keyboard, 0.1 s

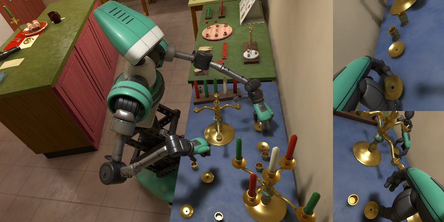R -44 862 564, 1 100 -1, 79 0 62, 41, tips 15 19 124, 24 75 125, 6 74 125, -10 40 66, -21 40 59. L 277 992 780, 0 100 0, -32 0 95, 51, tips 15 -10 124, 24 -76 125, 6 -76 125, -10 -40 60, -21 -40 54. Base. Camera 1022, -15 70 70, 98 22 0

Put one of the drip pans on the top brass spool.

L> a2 r20 w2 q2 x15 index 0 -1 1
